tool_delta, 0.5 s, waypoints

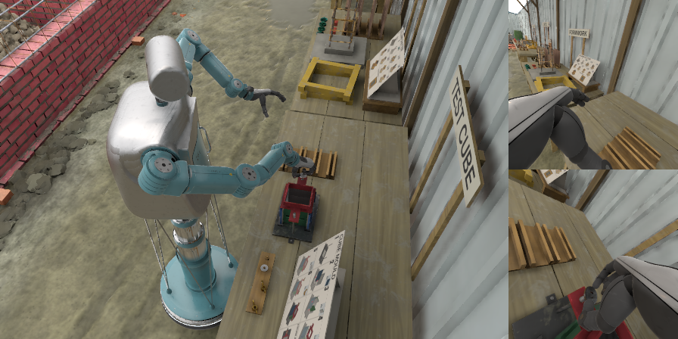R 188 1273 1131, 2 100 -2, 97 -2 24, 14, tips 17 26 107, 18 66 108, 6 44 68. L 78 1146 1449, 63 64 -44, -57 0 -82, 96, tips 15 26 115, 21 -119 116, 4 -120 117. Base. Camera 1421, -2 73 68, 100 2 0

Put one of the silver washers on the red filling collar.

R500500506499500500497t500501499i501496499m500500500 L500500500t501501500i500500500m500500500 B500500500
